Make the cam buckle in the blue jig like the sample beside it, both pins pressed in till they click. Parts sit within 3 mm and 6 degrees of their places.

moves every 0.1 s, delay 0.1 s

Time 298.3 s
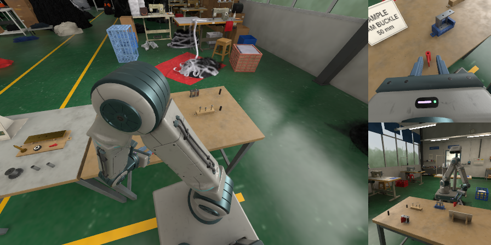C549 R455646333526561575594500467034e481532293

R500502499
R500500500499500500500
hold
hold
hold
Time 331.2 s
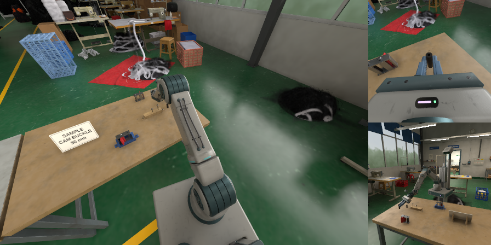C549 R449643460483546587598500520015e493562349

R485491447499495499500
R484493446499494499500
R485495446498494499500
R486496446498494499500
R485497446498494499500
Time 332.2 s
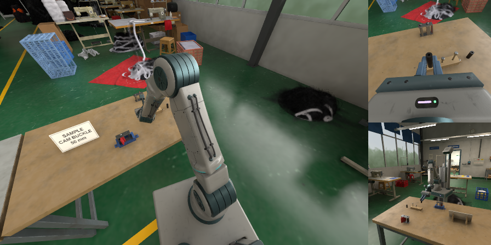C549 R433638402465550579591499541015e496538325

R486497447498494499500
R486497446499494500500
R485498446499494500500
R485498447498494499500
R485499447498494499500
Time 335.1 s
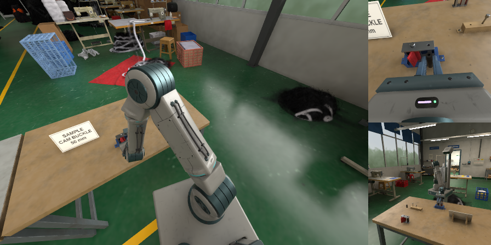C549 R418655358453553571583500556015e480543321

hold
hold
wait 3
R500500501
R498500503
R497500504500501500500
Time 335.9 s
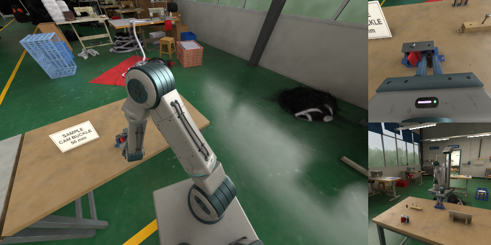C549 R418655358453553570583500556015e480543321

R498500503
R499500502
R499499502
R499499502
R499499503501500501500
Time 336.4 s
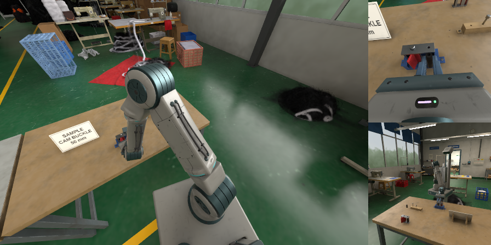C549 R417655360454553571584500555015e480543321

R498499503502500501500
R498500504502500502500
R497500504503500502500
R497500504503500502500
R497500504503500502500
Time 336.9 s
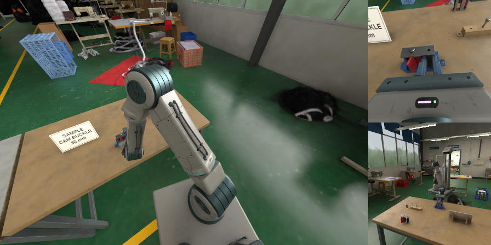C549 R416655362452549573584500555015e479545322

R498500505503500502500
R497500504503499502500
R498500503
R499500502
hold
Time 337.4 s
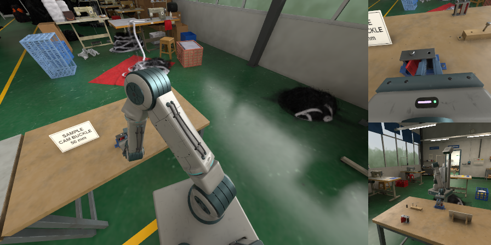C549 R415655364450545574583500556015e477547324

hold
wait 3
R499500501
hold
R499500501
hold
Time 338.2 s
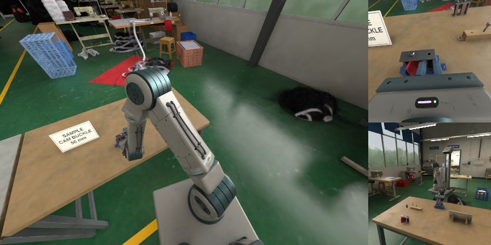C549 R414655364450545574583500556015e477547324

hold
R500500500501500500510
R500500500501500500507
hold
hold
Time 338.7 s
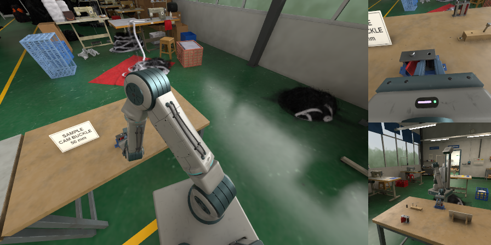C549 R414655364450544575583500556022e477547324

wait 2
R504497495
R508495489
R511492483
R513490481499501500512
R515485488499502500500
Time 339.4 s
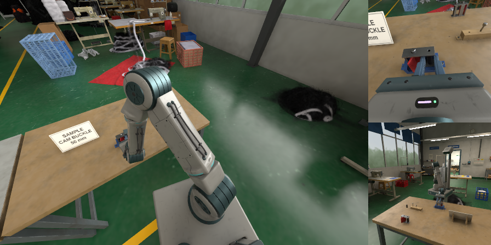C549 R418652358450544575583500555022e479543320

R515479499500502500500
R515474517499504499500
R515473532498506499500
R518483542497509499500
R521495547497511499500
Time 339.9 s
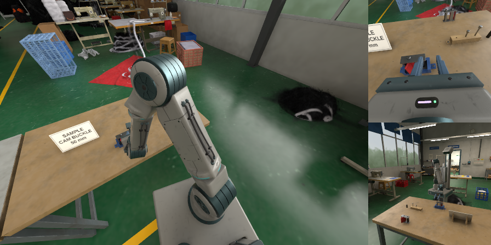C549 R426640366457546577587500549034e491534315

R521501549497511499500
R522502550497511499500
R522502549497511499500
R521502549497511499500
R522502549497511499500
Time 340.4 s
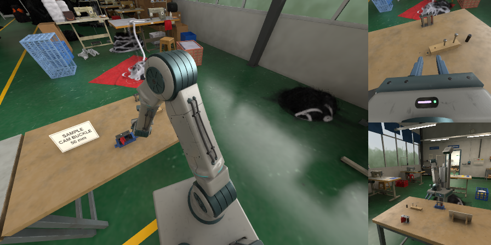C549 R438641393474552581596501530034e494536322

R522502548497510499500
R521501546498510499500
R519500542498510499500
R515498535498508499500
R512497527498505500500
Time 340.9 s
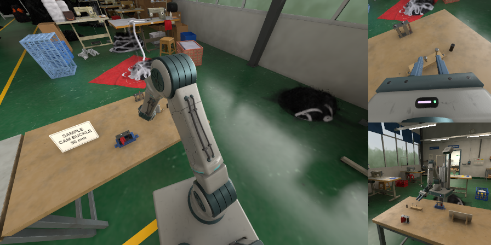C549 R449641417491556582599500511034e494541329

R507497515499503500500
R503499505
R500500500
hold
hold
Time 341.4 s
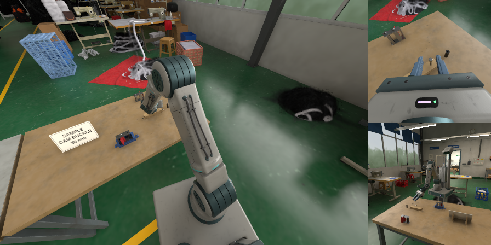C549 R452641423494558582600500507034e494542330

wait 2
R500504503500500500492
R500509506
R500512508
R500510509
R500508508
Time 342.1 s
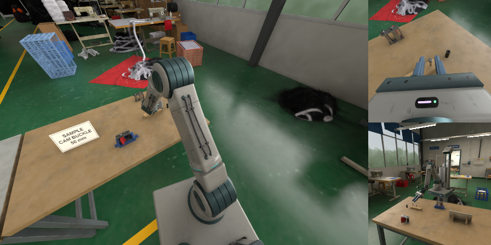C549 R452644426494558582600500507026e493545334

R500506507
R500503504
hold
hold
R500500500500500500474
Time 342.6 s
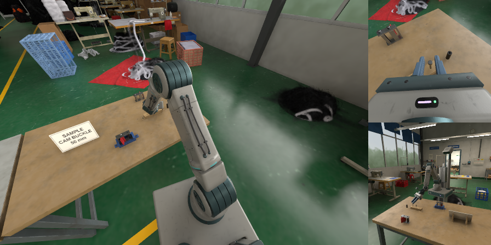C549 R451647428494558582600500507026e493547335

hold
hold
hold
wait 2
R500493500
R500485499
